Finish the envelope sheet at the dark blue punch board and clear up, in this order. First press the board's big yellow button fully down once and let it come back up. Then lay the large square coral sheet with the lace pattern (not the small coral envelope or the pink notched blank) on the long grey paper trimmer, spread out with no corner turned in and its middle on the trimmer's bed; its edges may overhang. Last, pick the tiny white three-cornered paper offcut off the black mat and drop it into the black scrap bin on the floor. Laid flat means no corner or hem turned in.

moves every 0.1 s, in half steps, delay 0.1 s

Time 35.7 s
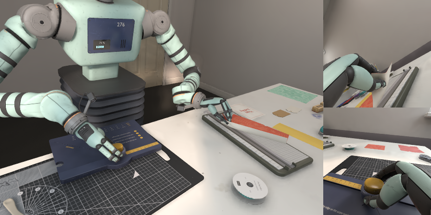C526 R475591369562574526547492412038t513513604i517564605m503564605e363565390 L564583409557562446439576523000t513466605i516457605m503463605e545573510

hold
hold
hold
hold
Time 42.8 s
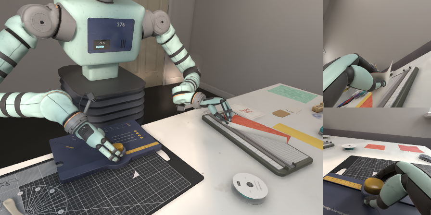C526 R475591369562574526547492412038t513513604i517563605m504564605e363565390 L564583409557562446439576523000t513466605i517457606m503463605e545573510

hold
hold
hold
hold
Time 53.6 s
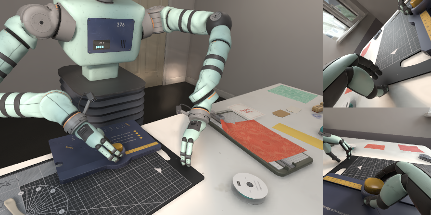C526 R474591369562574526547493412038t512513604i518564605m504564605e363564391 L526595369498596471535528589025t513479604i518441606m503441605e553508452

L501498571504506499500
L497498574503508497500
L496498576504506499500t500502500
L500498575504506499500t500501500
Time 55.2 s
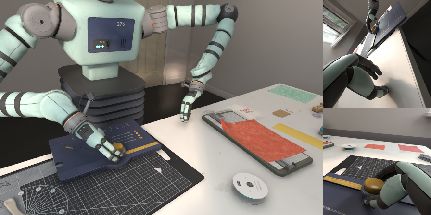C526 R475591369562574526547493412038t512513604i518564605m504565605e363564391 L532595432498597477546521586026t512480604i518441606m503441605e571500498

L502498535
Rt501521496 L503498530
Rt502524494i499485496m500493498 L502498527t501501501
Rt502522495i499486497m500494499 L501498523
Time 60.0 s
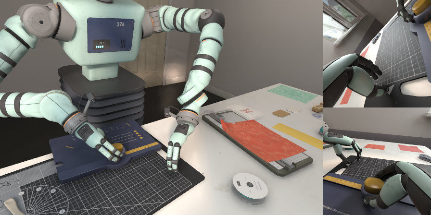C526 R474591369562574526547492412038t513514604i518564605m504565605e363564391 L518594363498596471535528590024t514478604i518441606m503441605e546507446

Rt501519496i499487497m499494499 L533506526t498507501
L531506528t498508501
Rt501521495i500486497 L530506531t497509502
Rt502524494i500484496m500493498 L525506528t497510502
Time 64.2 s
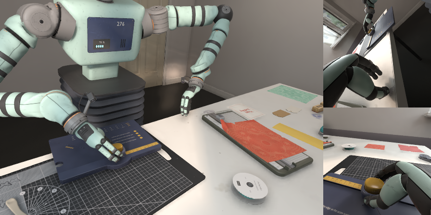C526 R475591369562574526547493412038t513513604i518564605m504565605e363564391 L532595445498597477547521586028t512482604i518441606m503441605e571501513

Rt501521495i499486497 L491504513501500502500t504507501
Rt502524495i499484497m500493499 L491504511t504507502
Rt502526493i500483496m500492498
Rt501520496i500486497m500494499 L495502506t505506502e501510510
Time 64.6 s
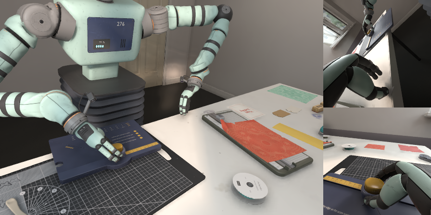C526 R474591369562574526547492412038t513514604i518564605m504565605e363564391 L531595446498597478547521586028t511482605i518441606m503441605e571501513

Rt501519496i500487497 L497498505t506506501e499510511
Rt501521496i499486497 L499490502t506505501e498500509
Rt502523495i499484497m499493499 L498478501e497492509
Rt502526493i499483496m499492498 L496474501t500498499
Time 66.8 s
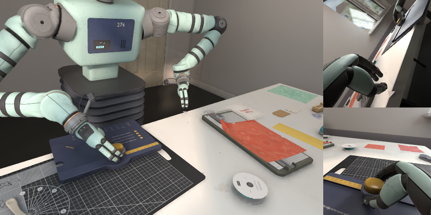C526 R475591369562574526547492412039t513513604i517564605m504565605e363564390 L530591452518584449499552585016t513475604i518447605m503446605e570518523

L496500514481468499500
L495500512479468500500
L497502511479470500500
L497502511479470498500
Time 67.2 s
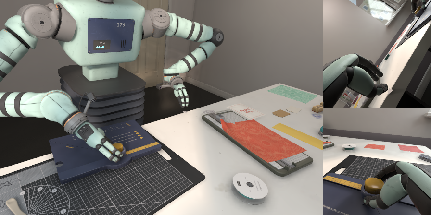C526 R475591369562574526547492412039t513513604i517564605m504565605e363564390 L530591454529577443482563576017t513475604i518446605m503446605e568530523

L495500512479468498500
L495500512479468500500
L495502510481470499500
L497506509483474499500
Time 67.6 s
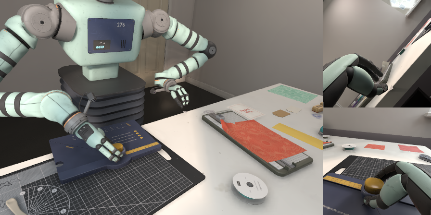C526 R475591369562574526547492412039t513513604i517564605m504565605e363564390 L530592456543567440467574559017t513475604i518446605m503446605e562545526

L498516507487482500500
L497526505494490500500
L500526500
L503522495e499508484
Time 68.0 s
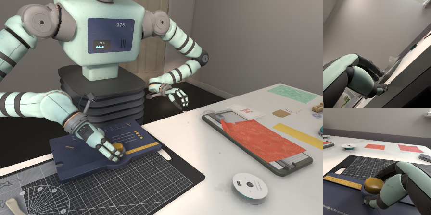C526 R475591369562574526547492412039t513513604i517564605m504565605e363564390 L530595457552562441459579546017t513475604i518446605m503446605e555556529

L506512492500500500500e504502480
L509502487
L509498489
Rt502522495i500485497m500493499 L508496491
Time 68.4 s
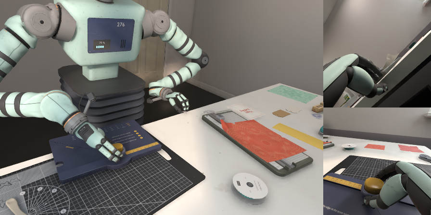C526 R475591369562574526547492412039t513513604i517564605m504565605e363564390 L531599455552562441459579546017t513475604i518446605m503446605e556557526

Rt502525494i500483496m500492498
Rt502527493i500481495m500491498 L500498500
L498498501
Rt502522495i499486497m499493499
Rt501519496i499487497m499494499
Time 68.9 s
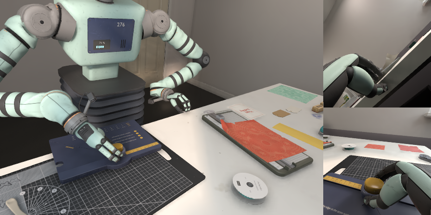C526 R475591369562574526547492412039t513513604i518564605m504565605e363564390 L533599454552562441459579546017t513475604i518446605m503446605e557556525

Rt502521496
Rt502525494i499484496m500492498 Lt500496500i500503500m500504500
Rt503528492i499482495 L500498500i500504500
Lt500496500i500504500m500505500
L499498498t500496500i500504500m500505500
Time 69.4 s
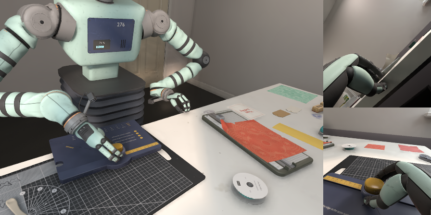C526 R475591369562574526547492412038t513513604i517564605m504564605e363564390 L533599454552562441459579546011t513472604i518449605m503449605e557556525

Li500504500m500505500
L498498501t500497500i500504500m500503500
Lt500496500i500505500m500499500
Li500506500
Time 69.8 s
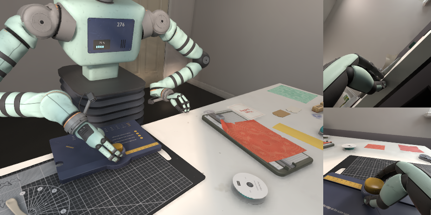C526 R475591369562574526547492412038t513514604i517564605m504565605e363564390 L532599454552562441459579546004t513468604i518452606m503452606e557556525

Lt500496500i500505499
Lt500496500i500502499
L499500502t500498500i500503498m500501499
L499498502t500496498i499509497m500503499
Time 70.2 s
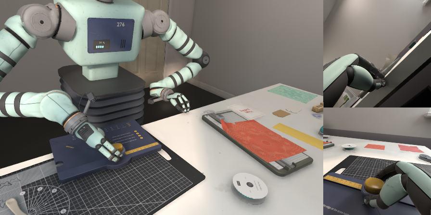C526 R475591369562574526547492412038t513514604i517564605m504565605e363564390 L532599454552562441459579546002t513466605i518451607m503451605e557556525

L499496502t500494497i499511497
Rt502527493
L497498505
L495498506
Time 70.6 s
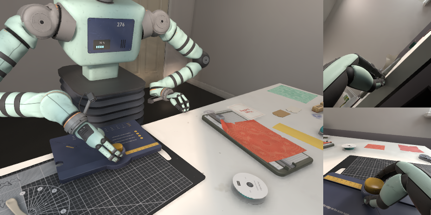C526 R475591369562574526547492412038t513514604i517564605m504565605e363564390 L532598454552562441459579546000t513464604i518454606m503453605e556556525

L495498506i499509497m501501499
L496496507t500493498i499510497m501502499
L494496508t501492497
L494494508t501491497i498510496
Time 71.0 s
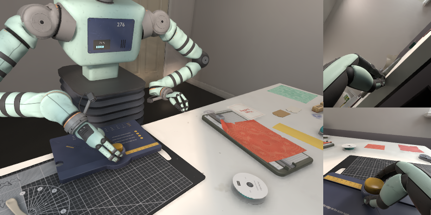C526 R475591369562574526547492412038t513514604i517564605m504565605e363564390 L531598455552562441459579546000t513465604i519456606m504454604e556557526

L493492511m500502499
L491492513
L490492514
L491494511t502491497m500501500
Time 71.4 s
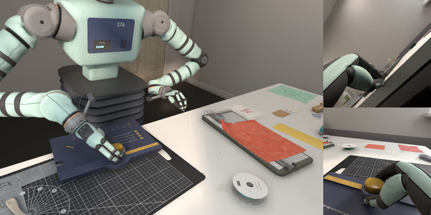C526 R475591369562574526547492412038t513514604i517564605m504565605e363564390 L530597458552562441459579546000t512464604i518456606m504455604e555557528

L494496506
Rt501521495i500485497m500494499 L497496503
Rt500519496i500487497
Rt501522495i500485497
Rt501525494i500484497m500493499
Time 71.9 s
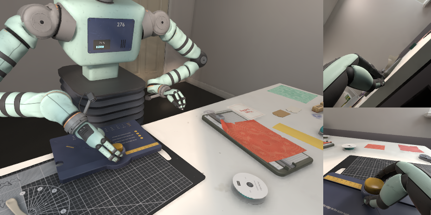C526 R475591369562574526547492412039t513513604i517564605m504565605e363564390 L529596459552562441459579546000t512464604i517455606m504455604e554557530

R500498500t501527493i500482496m500492499 L501500502
R503498497 L504510505498502501500
R508498491500502500500t501526493i500483496 L509522510499504502500
R514498483500506500500 L517538516497506505500
R518498476500508500500i499483496 L523552522495508506500e512492484
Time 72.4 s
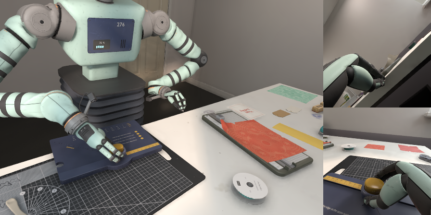C526 R475591368562574526546492412038t513514604i518564605m504565606e364564389 L530599460551562440459579546000t512464604i517455606m504455604e555556529

R520498471500508500500t501519496i499488497m499494499 L527564525495510506500e511496480
R522498470500508500500 L532572522494508508500e506504477
R524498470500508500500t502521495i499487497 L539574511493506511500e501512468
R524500468500510500500 L545572497493502511500e499518461
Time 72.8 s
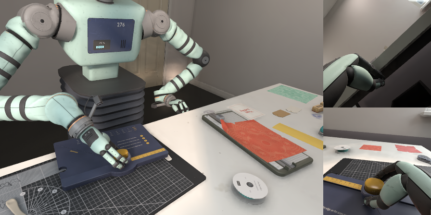C526 R480591362563574522541493409039t512513604i518563605m504564606e370566387 L536613464544561434458579545000t512464604i517455606m504455604e557556526

R524500468500510500500t502521496 L551570482491498511500e494526452
R524500468500510500500t502523495i500486497 L553566469489496512500e490530445
R524500468500508500500t503526494i500485497m500493499 L557558460489494512500e488528441
R524500468500508500500t503529492i500483496m500492498 L555548454491492511500e486524441
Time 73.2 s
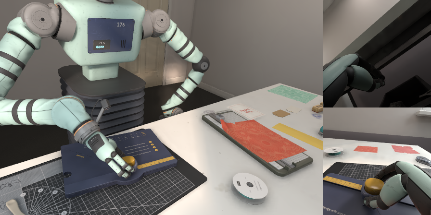C526 R486591354564574518534493406039t512513604i518563605m504564605e379568385 L548631459538558428451579538000t512464604i517456606m504455604e554563512

R524498468500510500500t503526494i500485497m500493499 L550540451493492511500e486520446
R522498470500510500500t503529493i499483496 L545530449493494511500e487516450
R519498473499508498500t503526494i499485497 L543524447495494510500
R516498478499506498500t502520496i499488498m500495499 L543520447495494510500
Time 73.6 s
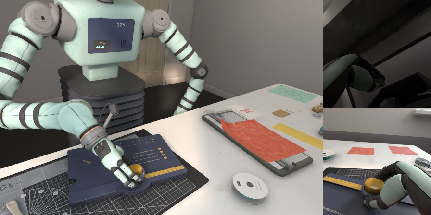C526 R491591347565574514528493404038t512513604i518563605m504564605e385570384 L560640448537556425444577530000t512464604i517456606m504455604e551567501

R512498484500506500500t503523495i500486497m500494499 L543520447495494510500
R506500492t503526494i500485496m500493498 L541518450495496510500
Rt503528492i500483495m500492498 L537516455496496507500
R500498500 L529512464498496507500
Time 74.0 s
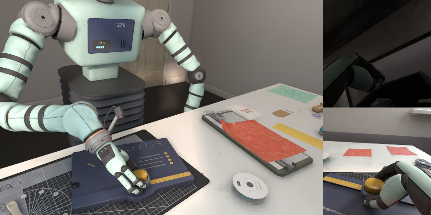C526 R494591344566574512525493403038t512513604i518563605m504564605e388570383 L569645436535555424438574524000t511464604i517456606m504455604e546571494

Rm499492498 L518508476497498505500
Ri499483496 L510502486499498502500
hold
hold
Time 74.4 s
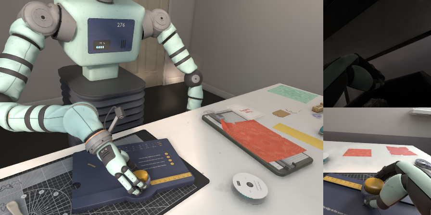C526 R494591344566574512525493403038t512514604i518563605m504565605e388570383 L573647431535554424435573522000t511464604i517456606m504455604e544572492

hold
Rt502517497i499489498m500495499 Lt502493497i500508497m499500500
Rt500503500i500498500m500499500 Lt502502500i500499500m500493501
Rt500499500i500501500m500501500 Lt501515501i500486500m500485501
Rt500499500i500501500m500502500 Lt501521501i500480500m500483501
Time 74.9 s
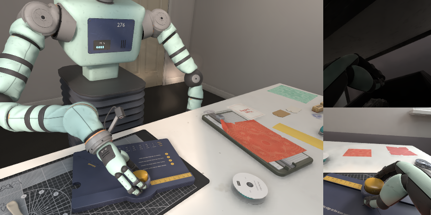C526 R494591344566574512525493403040t512512604i518565605m504565605e388570383 L573647431535555424435573522000t512465604i518456606m503452605e544572492

Rt500499500i500502500m500502500 Lt500519500i500482499m500487500
Rt500498500i500502500m500503500 L500498500t500511500
Rt500493500i500507500m500508500 Lt500504500m500497500e495500491
Rt500489500i500512500m499515500
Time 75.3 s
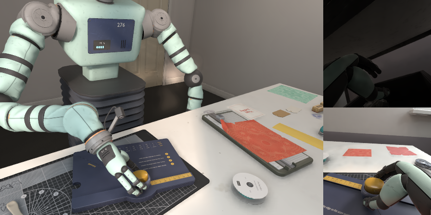C526 R494591344566574512525493403045t512510604i518567605m504568605e388570383 L573647431535555424435573522036t512485604i518436605m503436605e544572492

Rt500488500i500512500m499518499
Rt500492500
Rm500505499
Rt500499500m500497501
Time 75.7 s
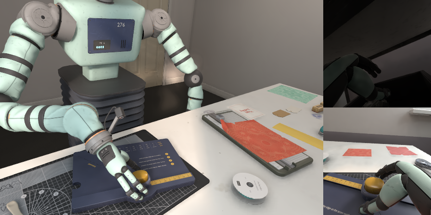C526 R494591344566574512525493403073t512498604i518580606m503586605e388570383 L573647431535555424435573522038t512486605i518436605m503436605e544572491

Rm500495501
hold
hold
Rm500499500
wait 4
R496490501 L493494511
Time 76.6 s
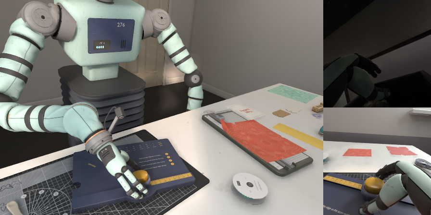C526 R494591344566574512525493403071t512497604i518580606m503581605e388570383 L573647431535555424435573522038t512486605i518436605m503436605e544572491

R494482502 L485490519
R492470500 L474484533
R489460499 L464480546
R482452501 L457478559e520486532
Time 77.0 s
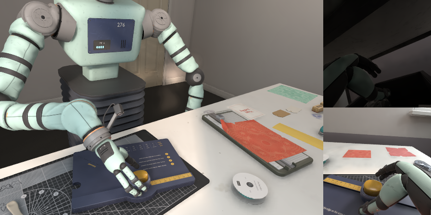C526 R493588343566574512525493403071t512497604i518580606m503581605e387569382 L570645435535555424435573522038t512486605i518436605m503436605e546570494

R471446502 L451476567e519486534
R458448506 L451472571e515488542
R445452512 L449472574e511490549
R432456516 L449470574e506492555
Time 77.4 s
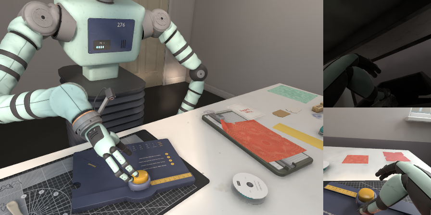C526 R485576344566574511525493403071t512497604i518580606m503581605e378563380 L559640451535555424435572522038t512486605i518436605m503436605e552566505

R424460517 L449468574e505492557
R426466516 L453462573501502502500
R436472515 L458458567502504506500
R455478511 L465448559503506511500
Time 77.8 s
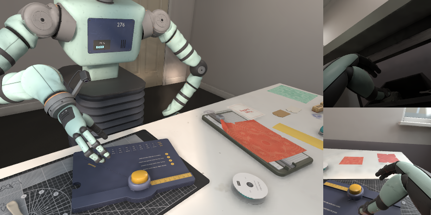C526 R471569347566574511524493403071t512497604i518580606m503581605e366557382 L549634465535556425434572523038t512486605i518436605m503436605e553564515

R471486509 L471440549507506515500
R487492504 L480442537509506516500e532442524
R496496501 L485446527507508517500
L491460517503506511500
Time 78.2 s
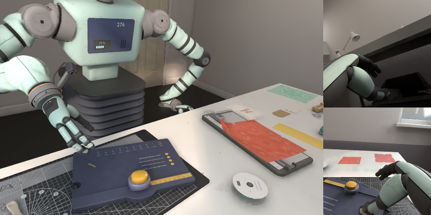C526 R464566349566574511525493403071t512497604i518580606m503581605e359553383 L543622476526563427428563529038t512486605i518436605m503436605e559553525

L493474512502504508500
L495486506
L499494502
hold
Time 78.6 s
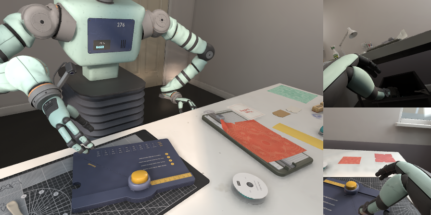C526 R464566349566574512525493403071t512497604i518580606m503581605e359553383 L541616479519567428425557533038t512486605i518436605m503436605e562546527

hold
hold
hold
hold
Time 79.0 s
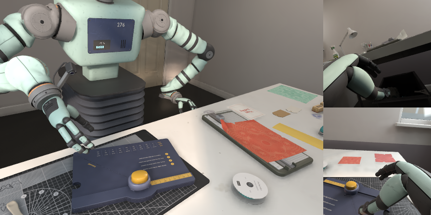C526 R464566349566574512525493403071t512497604i518580606m503581605e359553383 L541616479519567428425557533038t512486605i518436605m503436605e562546527

hold
hold
hold
hold
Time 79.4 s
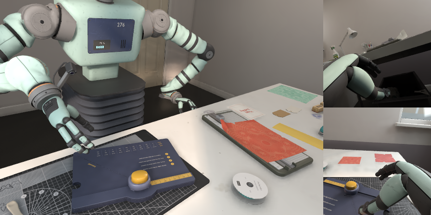C526 R464566349566574512525493403071t512497604i518580606m503581605e359553383 L541616479519567428425557533038t512486605i518436605m503436605e562546527

done
